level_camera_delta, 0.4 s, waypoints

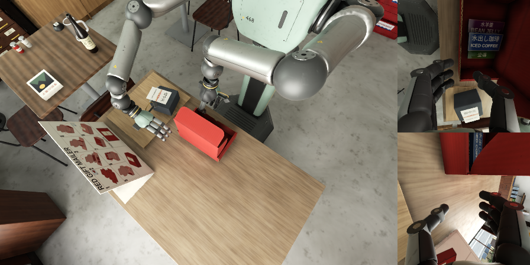R -218 798 308, 65 64 -42, 54 -77 -34, 59, tips 0 -39 145, 23 38 147, 0 38 146, -23 38 146. L -4 745 417, -9 99 -11, -60 -14 -79, 38, tips 0 27 145, 23 -27 147, 0 -28 147, -23 -26 147. Base. Camera 894, -6 93 36, 100 6 0

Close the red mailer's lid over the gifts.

R536542472502501504501t500500500i500500500m500500500r500500500 L515411484504500497507t500504500i500497500m500497500r500496500 B500500500
